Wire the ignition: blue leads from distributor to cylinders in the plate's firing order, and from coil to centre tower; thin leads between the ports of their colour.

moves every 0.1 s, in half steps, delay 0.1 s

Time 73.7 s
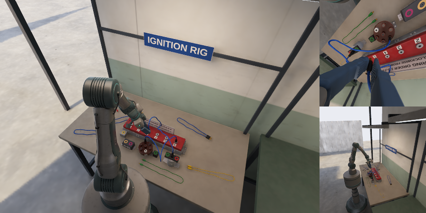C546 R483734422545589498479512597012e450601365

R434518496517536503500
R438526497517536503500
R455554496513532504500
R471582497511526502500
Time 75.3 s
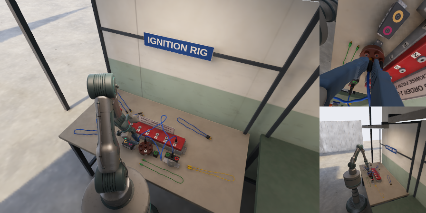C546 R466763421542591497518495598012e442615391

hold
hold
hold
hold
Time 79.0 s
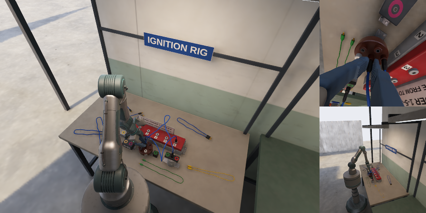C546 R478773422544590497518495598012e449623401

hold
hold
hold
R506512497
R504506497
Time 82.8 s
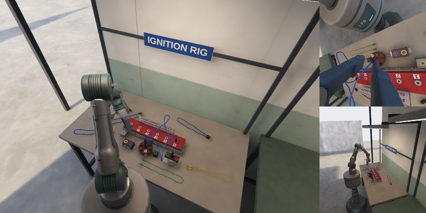C546 R452732424533585460456551574022e440610383

R447518499473480519500
R447518499473480519500
R447516501473482519500
R447516501473482521500
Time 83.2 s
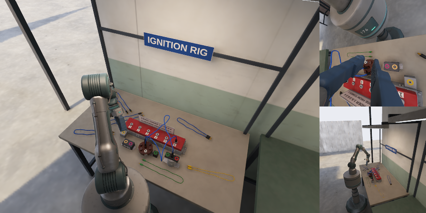C546 R441736424530580448439558554022e435617393

R447516501474482523500
R447516499474482523500
R447516499474482523500
R449516499476482523500
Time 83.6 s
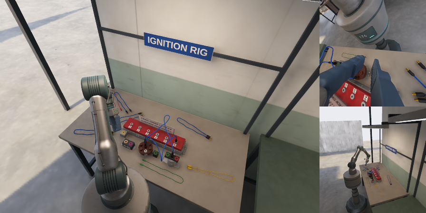C546 R429740425526573436425557534022e429626401

R449516501476482523500
R447516501476484523500
R447516501474484525500
R449514501474484525500
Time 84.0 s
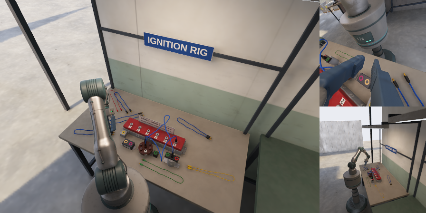C546 R418744426524564427413548513022e423636408

R449514501476484527500
R447516499476484527500
R449516499476484527500
R449514501476484527500
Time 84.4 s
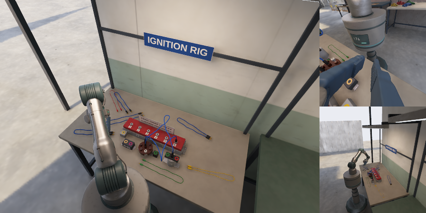C546 R407747426523555419405532495022e416647413

R449514501478484526500
R449520501479484528500
R453530500479486528500
R467556500480488524500
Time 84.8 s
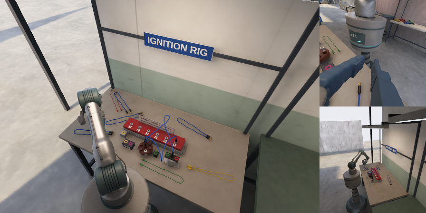C546 R396751427524545414403511479022e409660417

R481584497484490521500
R493598497488494514500
R499594496495496507500
R503580495498498502500
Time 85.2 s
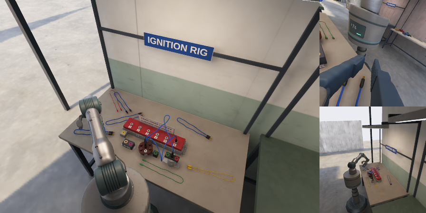C546 R390766428524538411404493471022e405679421

R503564495500500502500
R504536497
hold
R502498500
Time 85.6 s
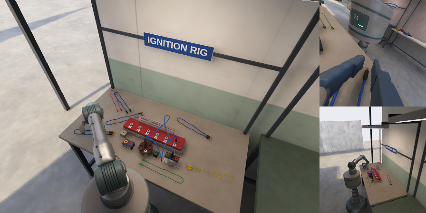C546 R391780427524537410405492471022e404692422

hold
R502498498
R501502496
R497520494500504500500
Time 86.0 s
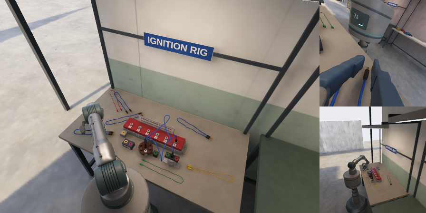C546 R391780427524537410405492471022e404692422

R493538493500506500500
R495542495
R499532496500502502500
R501522496
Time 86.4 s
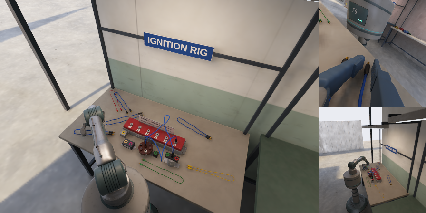C546 R389788427522537410404492473022e405698422

R502514498
R502506498
hold
R502502498502500500478
hold
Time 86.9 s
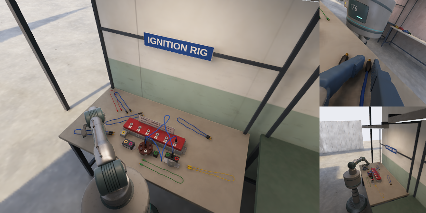C546 R389790427521537410404492474022e405702422

hold
hold
R502500498500500502500
hold
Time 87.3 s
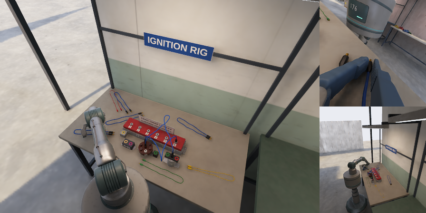C546 R389791427522537410404492474012e405702422

hold
hold
R500476498
R500446498504500499500
R502416498508500497500
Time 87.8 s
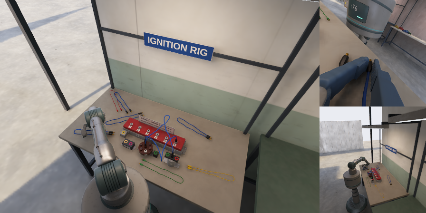C546 R389790427521537410404492474012e405701422

R504402497511498494500
R504396499519498491500
R504392501524496486500
R505390503526496485500
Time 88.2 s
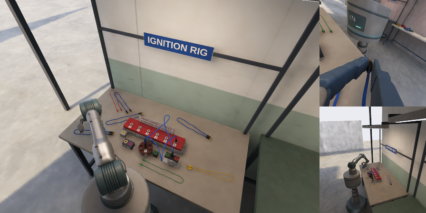C546 R389771427524544413404498473012e404678420

R502390502526496485500
R504390501526496485500
R505390503526496485500
R505390503528496485500
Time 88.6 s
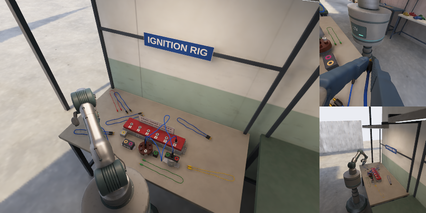C546 R390749427531557424405514471012e405653411

R504394509528494485500
R502410532530494486500
R500430559530494486500
R499458587530494486500
